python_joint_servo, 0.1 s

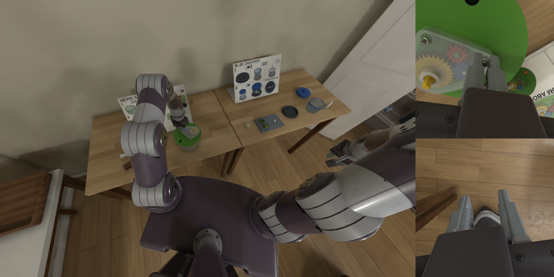R joints 46 9 17 115 0 18 0, 337 -477 316, 23 -25 -94, -72 -70 1, 34. L joints 12 38 33 81 0 28 151, 470 274 135, 0 0 -100, 31 95 0, 8. Torso joints 891. Base. Camera 8 12 871, 50 10 -86, 20 -98 0
right.servo_j([0.807, 0.164, 0.299, 2.013, -0.006, 0.319, -0.006])
right.gripper.move(0.034)
left.servo_j([0.205, 0.657, 0.572, 1.418, -0.005, 0.494, 2.629])
left.gripper.move(0.008)
torso.move(0.891)
base.move(0.000, 0.000, 0.000)

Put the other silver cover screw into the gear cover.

right.servo_j([0.806, 0.164, 0.299, 2.013, -0.007, 0.319, -0.003])
left.servo_j([0.206, 0.658, 0.572, 1.418, -0.006, 0.492, 2.169])
left.gripper.move(0.000)
